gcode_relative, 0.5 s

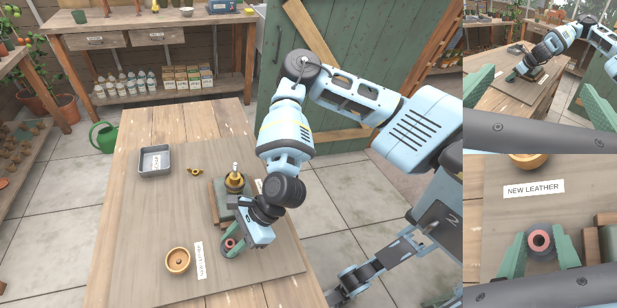R 571 -292 35, 60 -4 -80, -9 -100 -2, 33. L 413 92 293, 15 -99 -7, -99 -15 0, 110. Base. Camera 677 -74 604, -31 -63 -71, -90 44 1

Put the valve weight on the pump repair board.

T1 G91 G1 X0.0 Y0.0 Z0.0 A-0.1 B0.0 C0.0 S50.0
